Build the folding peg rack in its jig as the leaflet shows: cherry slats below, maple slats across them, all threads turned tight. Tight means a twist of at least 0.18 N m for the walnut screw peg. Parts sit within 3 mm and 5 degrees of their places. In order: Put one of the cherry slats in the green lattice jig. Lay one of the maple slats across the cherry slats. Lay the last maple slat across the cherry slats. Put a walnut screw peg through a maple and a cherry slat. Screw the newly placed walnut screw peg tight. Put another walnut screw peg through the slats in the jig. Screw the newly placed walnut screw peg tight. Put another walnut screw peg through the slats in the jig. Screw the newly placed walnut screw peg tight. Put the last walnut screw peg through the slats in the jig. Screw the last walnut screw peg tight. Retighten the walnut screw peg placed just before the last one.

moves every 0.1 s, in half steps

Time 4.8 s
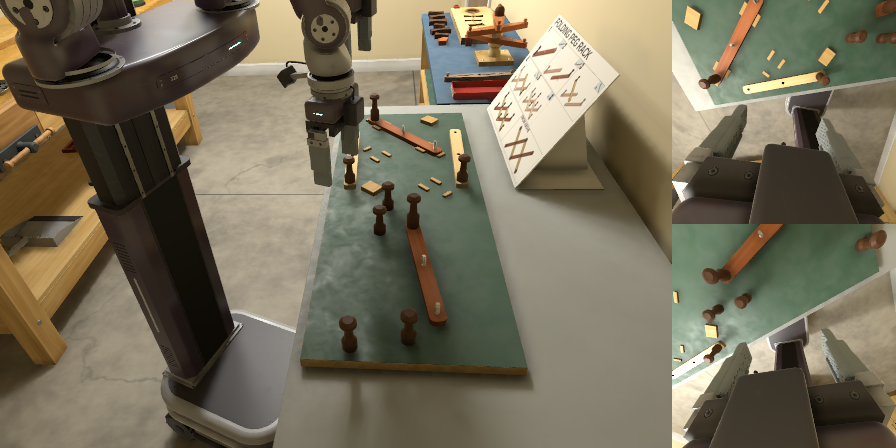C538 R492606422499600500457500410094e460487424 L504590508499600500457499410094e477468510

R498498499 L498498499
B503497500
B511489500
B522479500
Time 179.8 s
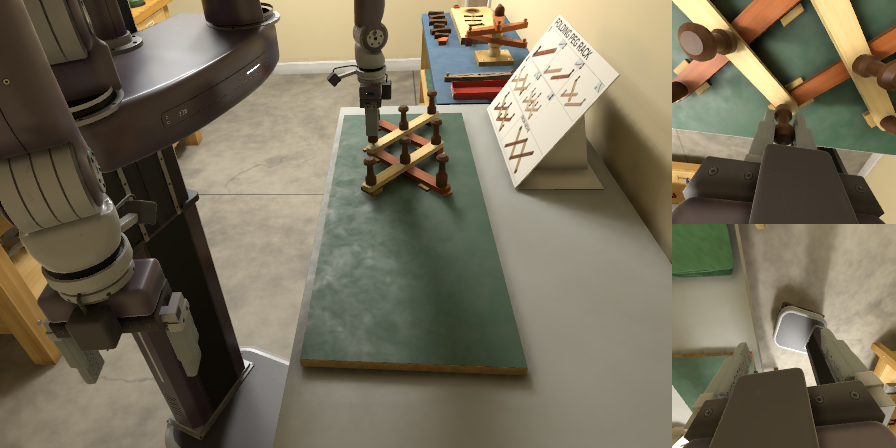C538 R442606326500600501400500495094e436480340 L513640517500600500498500400026e505513512

L498498499498394499500
L498498501500394500500
L498498499500394500500
Re499500502 L498498499498396499500e510500509
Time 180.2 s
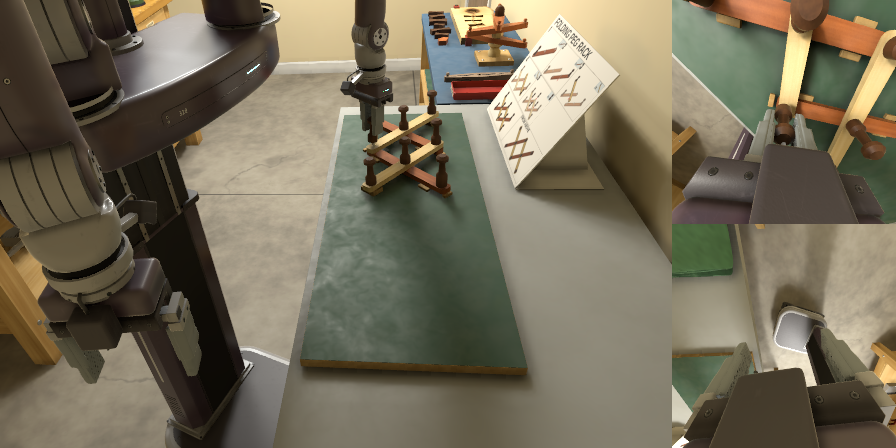C538 R442606326500600501400500495094e436480340 L513639517500600500572500431026e508512514

L498498499498396499500
L498500499498394499500
L498500499500392500500
L498498499500392500500
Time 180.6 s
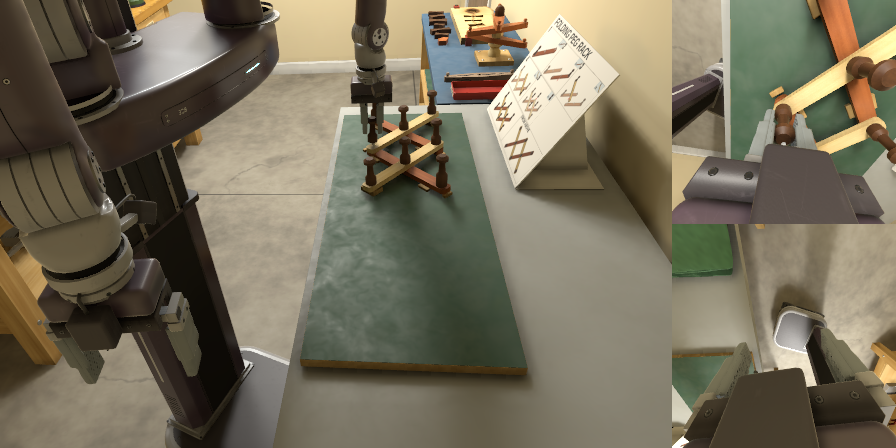C538 R442606326500600501400500495094e436480340 L513640517500600499600500494026e510512516

L498496499500394500500
L498498499500394500500
L498498499500392500500
L498498499500392500500
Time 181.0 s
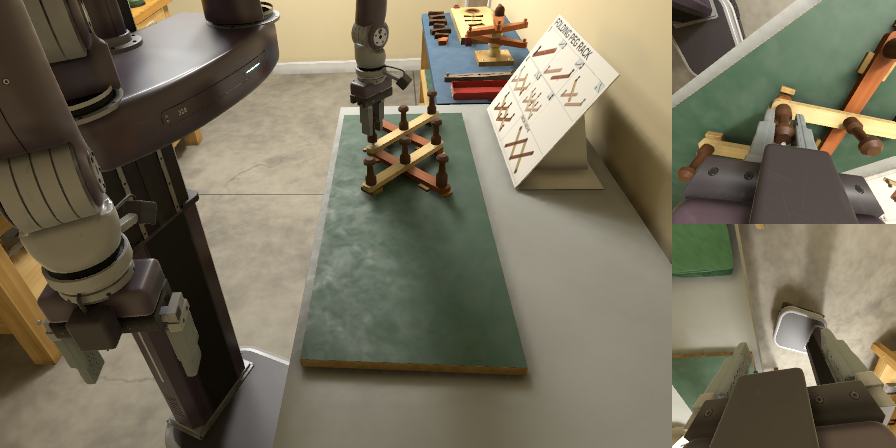C538 R442606326500600501400500495094e436480340 L513639517500600499572501569026e510512516

L498498499500394500500
L498498499500394500500
L498498499500396500500
L498498499500414500500
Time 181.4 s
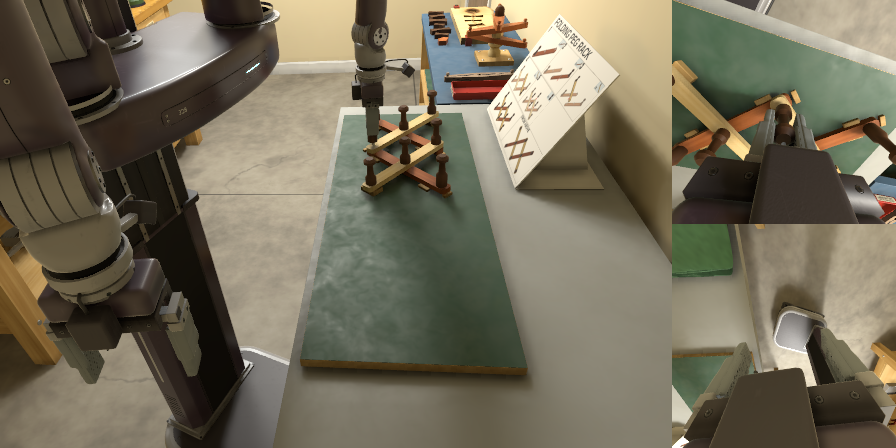C538 R442606326500600501400500495094e436480340 L513639517500600500489500599026e510512516

L498498499500438500500
L498498499500466500500
hold
hold
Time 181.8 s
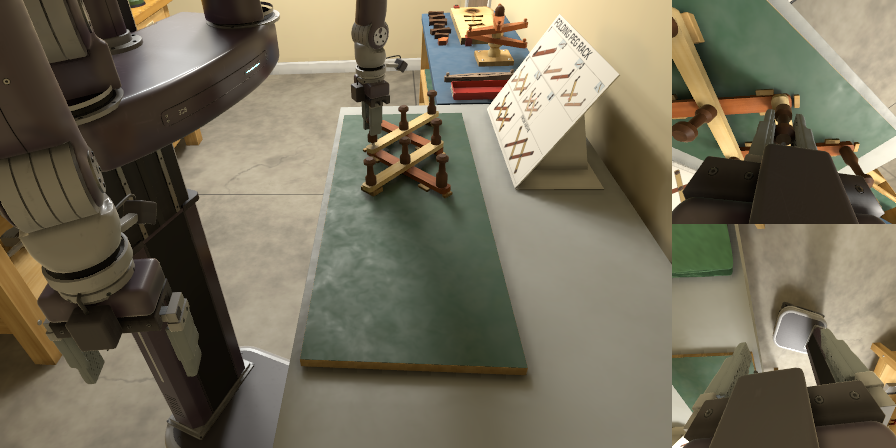C538 R442606326500600501400500495094e436480340 L513639517500600500460500592026e510511516

hold
L498500499
L498502499
L500506500
L500510500500508500500
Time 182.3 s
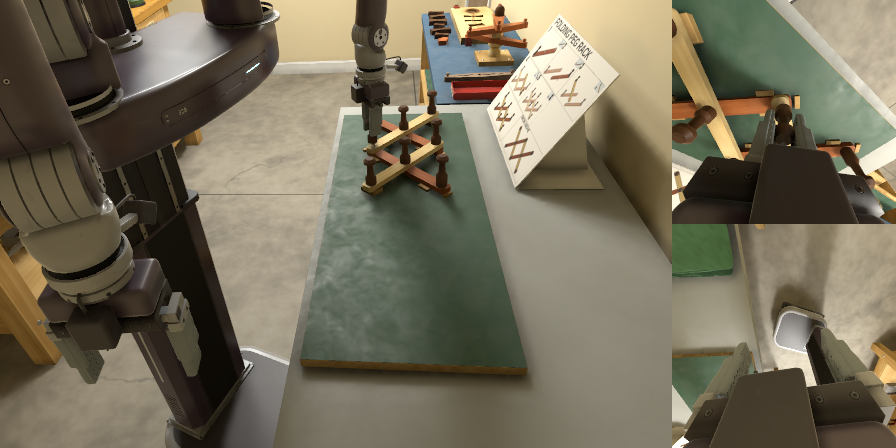C538 R442606326500600501400500495094e436480340 L513640517499600499461500592026e511512516

L500508500501546498500
L498506499501586498500
L498504499500606500500
L498502501499608502500
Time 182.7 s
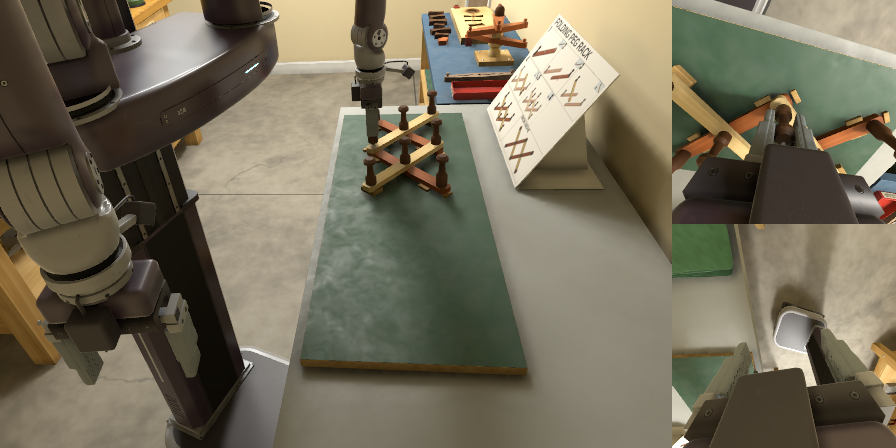C538 R442606326500600501400500495094e436481340 L513640517501600500514500599026e510512516

L498502501499608502500
L498500499500608500500
L496500499500610500500
L496500499502610501500
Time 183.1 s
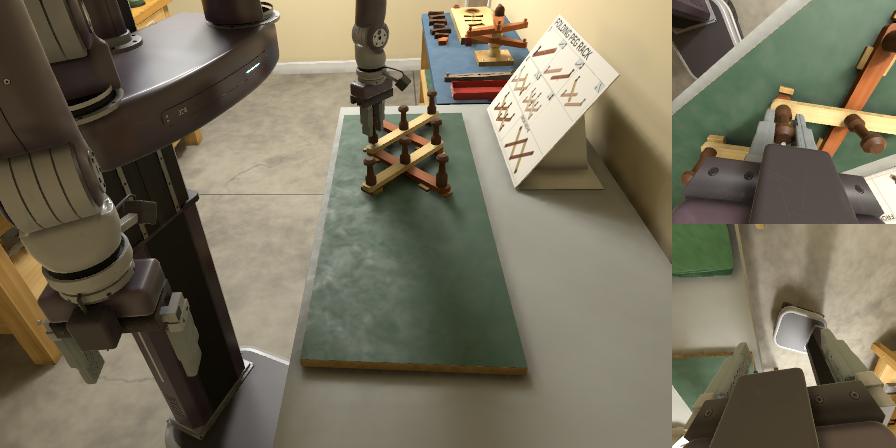C538 R442606326500600501400500495094e436480340 L513640517500600499582500557026e508512515

L496500499502608501500
L497502497500608500500
L498500499500608500500
L498500499500606500500
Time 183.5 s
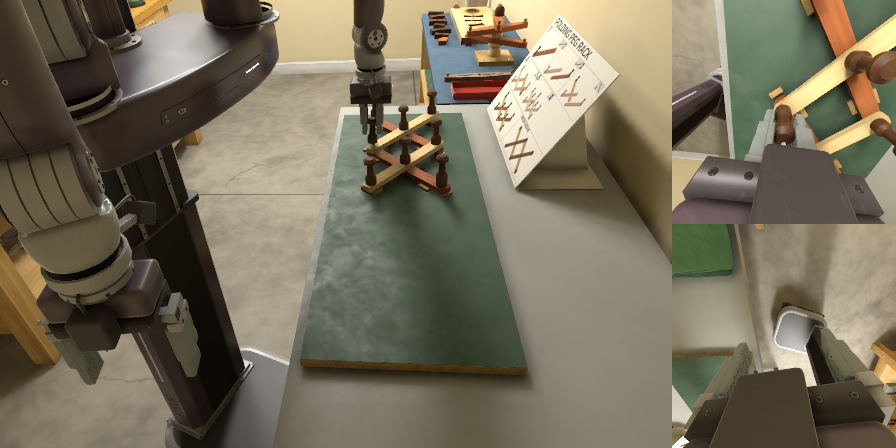C538 R442606326500600501400500495094e436480340 L513640517500600500599500488026e506513513

L498500499500606500500
L498502499502606501500
L498502499502606501500
L496500499499608502500
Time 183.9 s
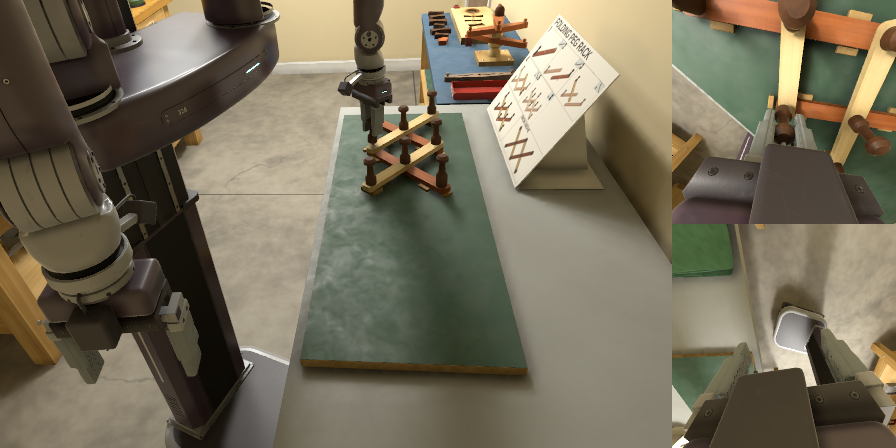C538 R442606326500600501400500495094e436480340 L513640517501600500559500419026e505513512

L496500499499606502500
L500502500500606500500
L498502499502606501500
L498500499502608501500
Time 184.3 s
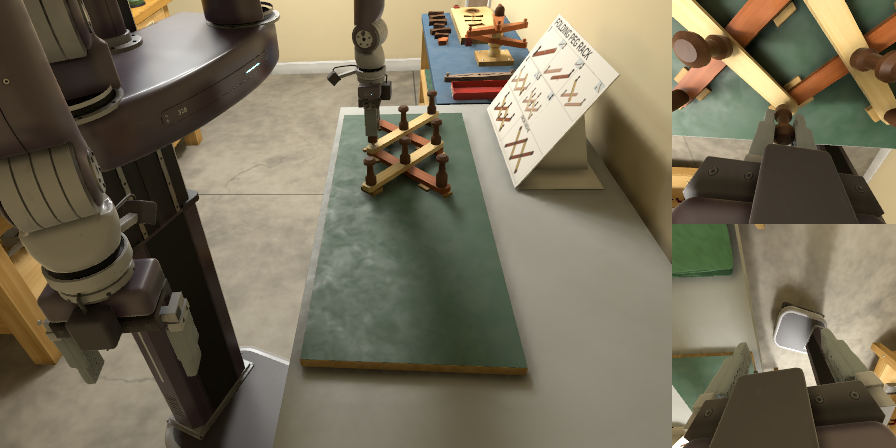C538 R442606326500600501400500495094e436480340 L513640517500600500471500404026e505513512

L498500499500606500500
L498500499500606500500
L498500499500606500500
L498502499500606500500
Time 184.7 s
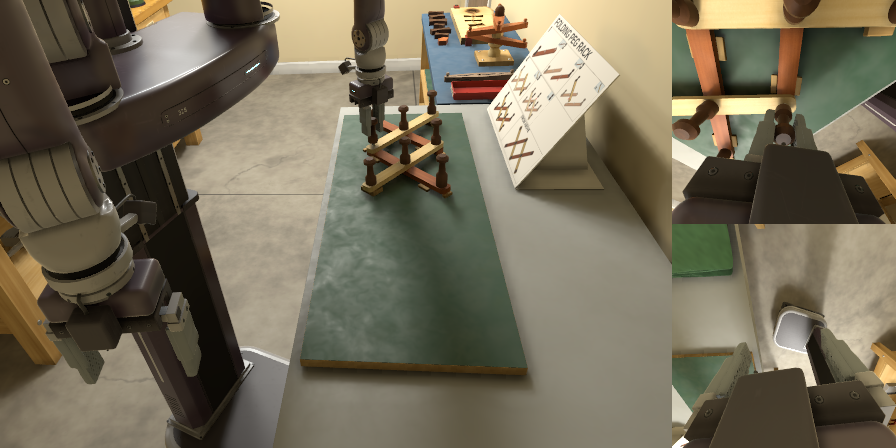C538 R442606326500600501400500495094e436480340 L513640517500600499410500457026e505513512

L498500499500606500500
L498500499500606500500
L498500499501606498500
L498500499501598498500
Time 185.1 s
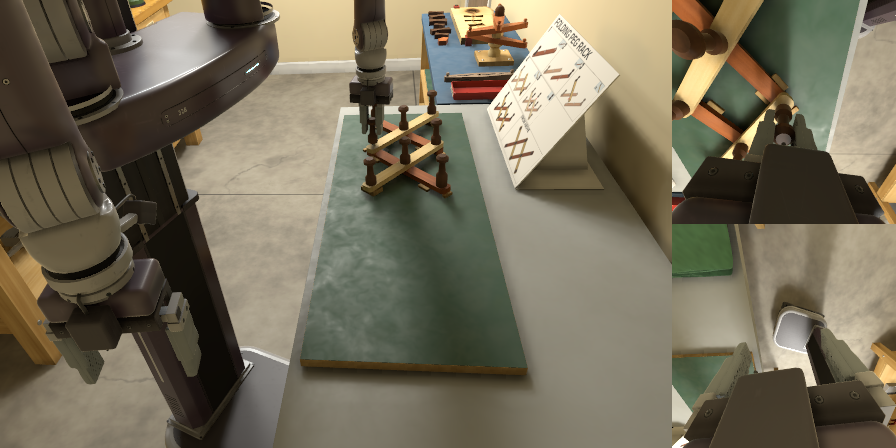C538 R442606326500600501400500495094e436480340 L513640517500600499404500527026e505513512

L498500499502562501500
hold
L498500499500502500500
hold
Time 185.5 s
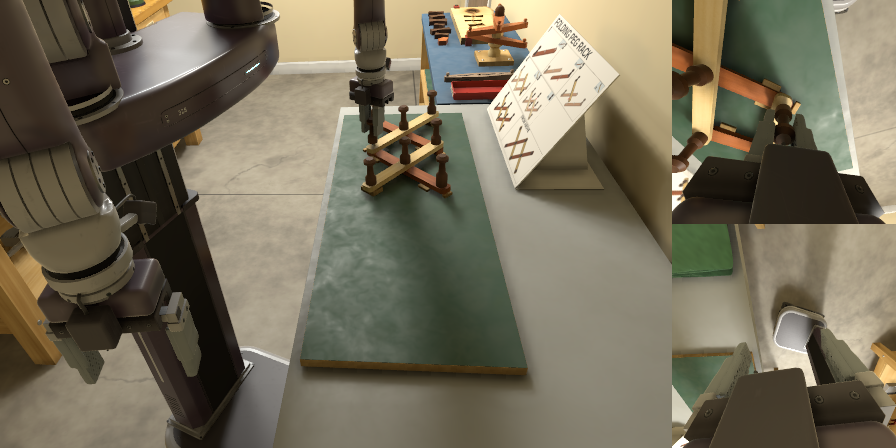C538 R442606326500600501400500495094e436480340 L513640517500600500421500561026e505513512

hold
L499500502500474500500
L499500502500448500500
L500500500500422500500
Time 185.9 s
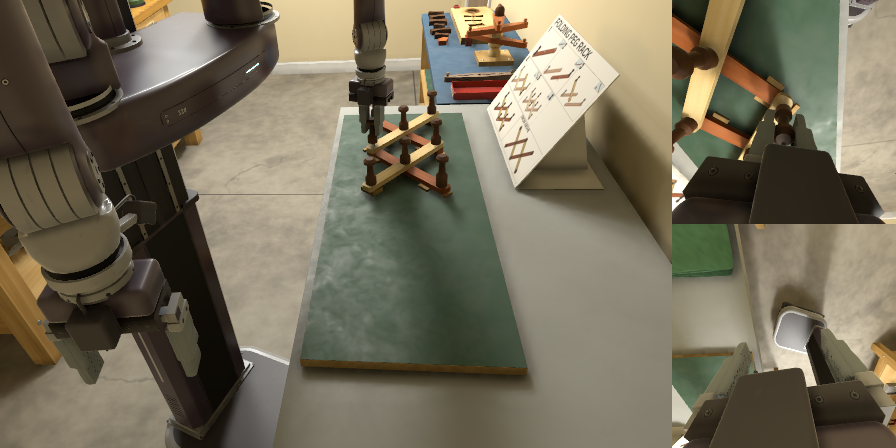C538 R442606326500600501400500495094e436480340 L513640517500600500407500537026e505513512

L500500500500402500500
L499500502500394500500
L499500502500392500500
L500500500500394500500
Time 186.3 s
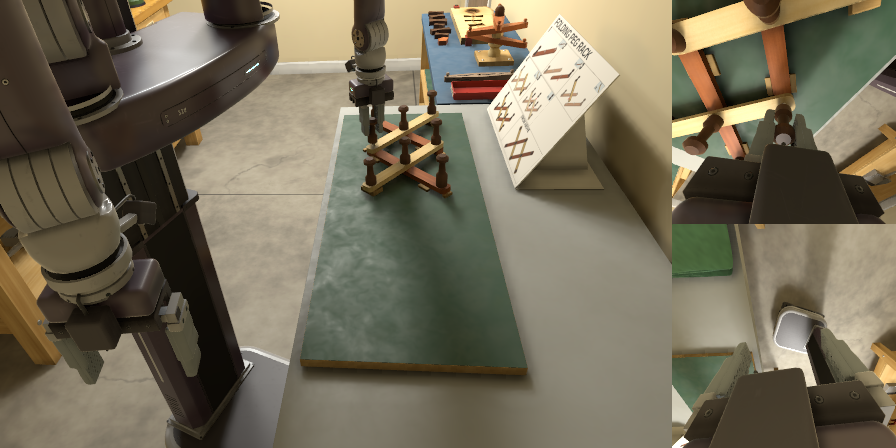C538 R442606326500600501400500495094e436480340 L513640517500600500409499458026e505513512

L500498500500394500500
L499498502500394500500
L498498501500394500500
L498498499498394499500
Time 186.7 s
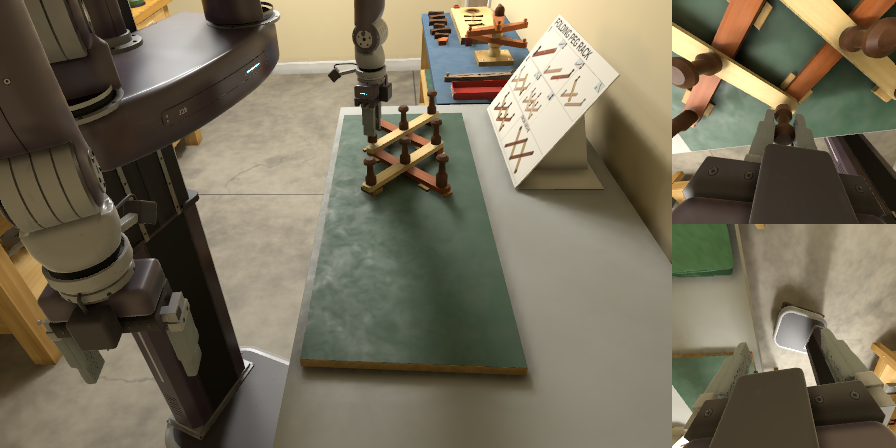C538 R442606326500600501400500495094e436480340 L513640517499600500468500405026e505513512

L498498499498396499500
L498498499500394500500
L498498499500394500500
L498498499500396500500
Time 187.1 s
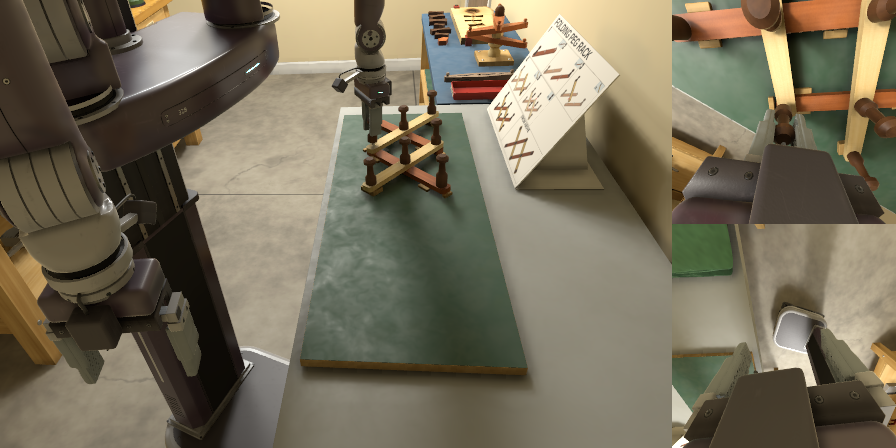C538 R442606326500600501400500495094e436480340 L513640517500600500548500412026e506512513

L498498499500396500500
L498498499500396500500
L498498499498394499500
L498498499498394499500e506498508
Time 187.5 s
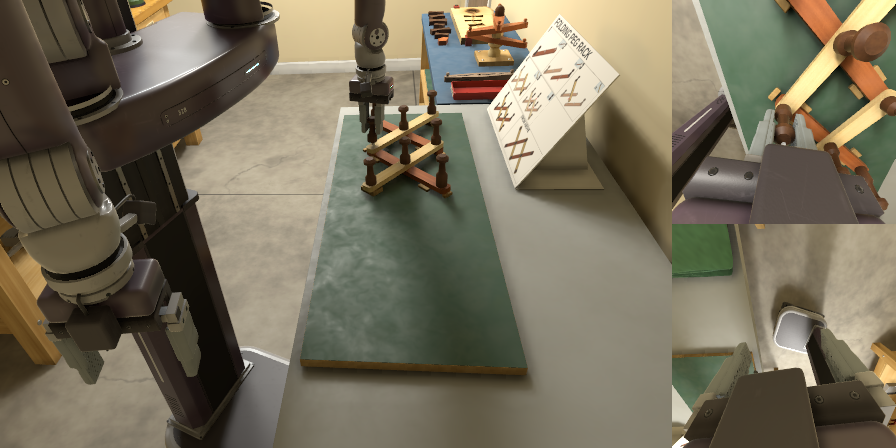C538 R442606326500600501400500495094e436480340 L513639517499600499597500475026e507512514

L498500499500396500500
L498498499500406500500
Re501500498 L498498499500416500500e497500497
L498498499500418500500
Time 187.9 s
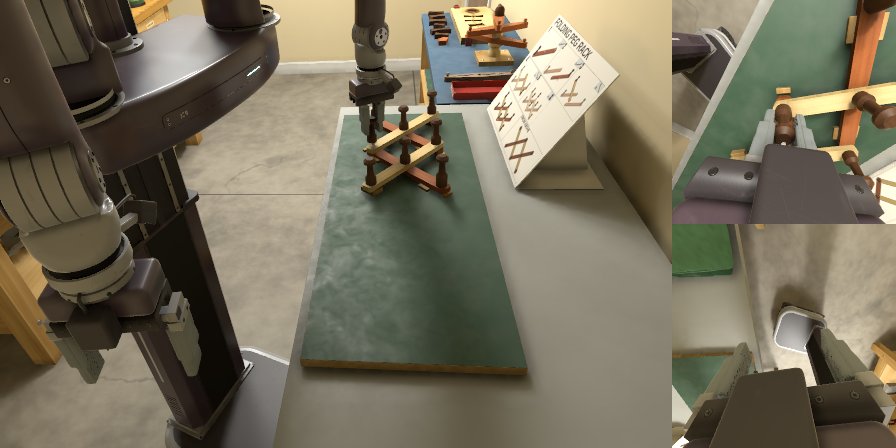C538 R442606326500600501400500495094e435481341 L513639517499600500590501544026e507512513

L500498500501408498500
L498498499501398498500
L498498499500394500500
L498498501500394500500
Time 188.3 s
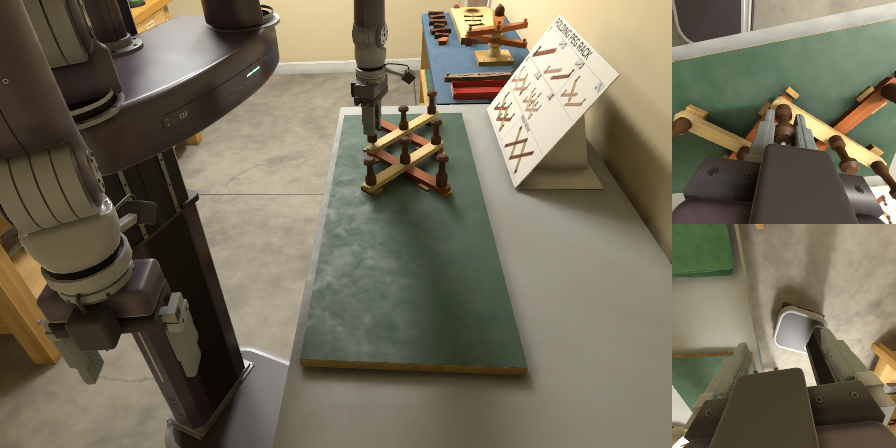C538 R442606326500600501400500495094e435481341 L513639517500600500542500591026e505512512

L498498501500394500500
L498498499500404500500
L498498499500424500500
L498498499500446500500
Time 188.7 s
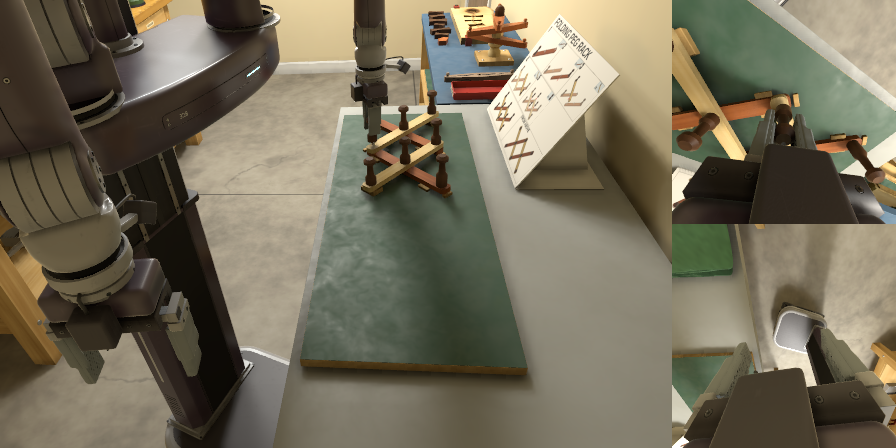C538 R442606326500600501400500495094e435481341 L513639517500600500467500594026e505512512

L498498499500474500500
hold
hold
L501500498
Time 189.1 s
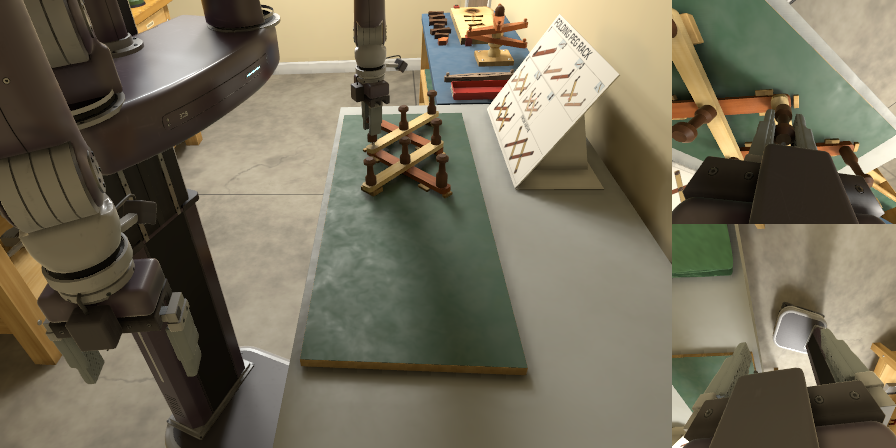C538 R442606326500600501400500495094e435481341 L513639517499600500461500592026e505512512

L502500494500500500500
L502500492
hold
hold
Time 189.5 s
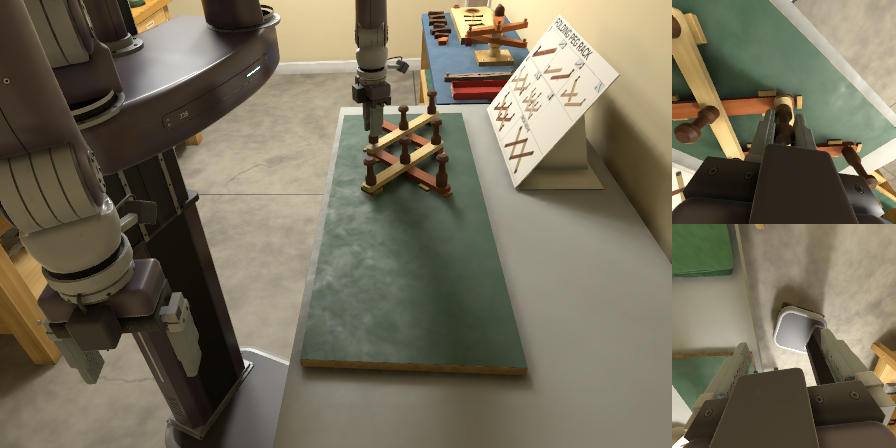C538 R442606326500600501400500495094e435481341 L513639516499600500461500592026e506512511

L498502499
L498504499
L498504501
L499504502
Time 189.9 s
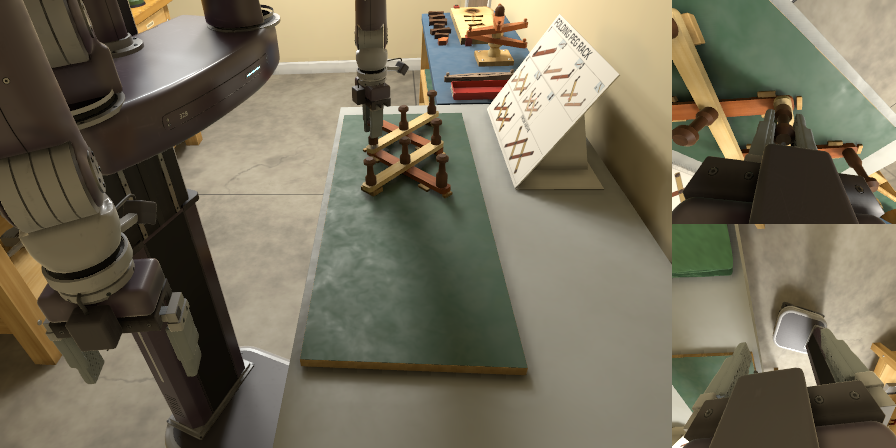C538 R442606326500600501400500495094e435481341 L513640516499600500461500592026e506513512

hold
L498502499
L498500499
hold
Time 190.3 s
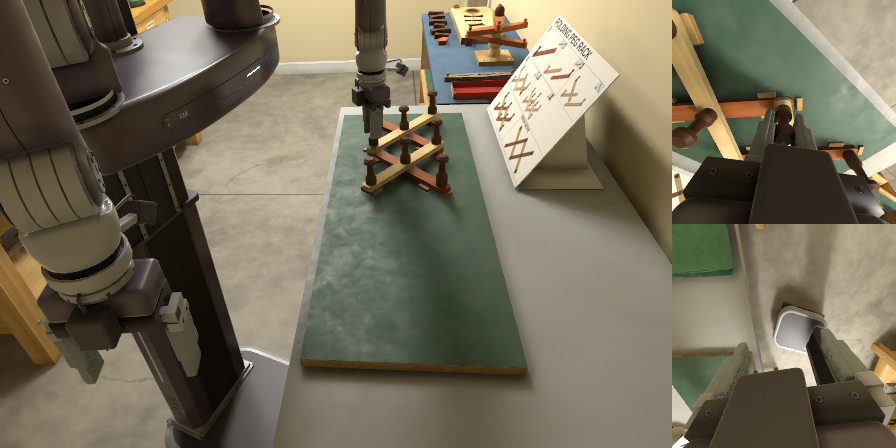C538 R442606326500600501400500495094e435481341 L513641516499600499461500592026e506514512

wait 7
L499498502
L497498503
L496498505
hold
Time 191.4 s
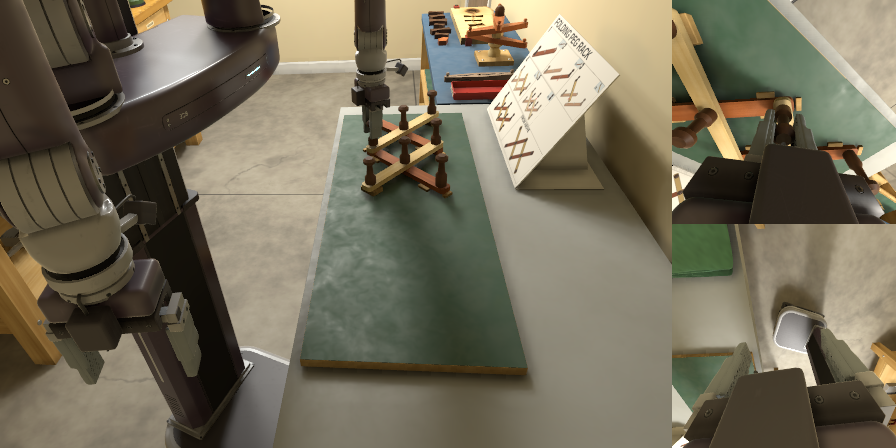C538 R442606326500600501400500495094e435481341 L513641516499600499461500592026e506514512

L499500504
L499500504
hold
L499500504
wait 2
L499498504
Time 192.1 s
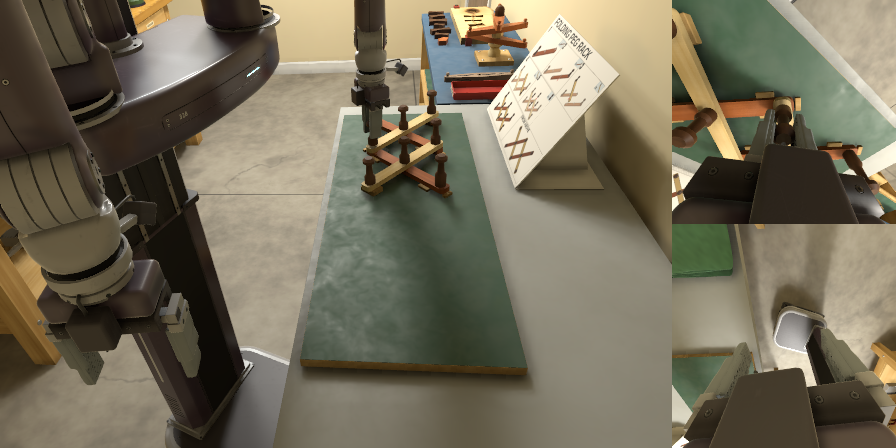C538 R442606326500600501400500495094e435481341 L513641517499600499461500592026e506514512

L498498506
hold
L498500506
hold
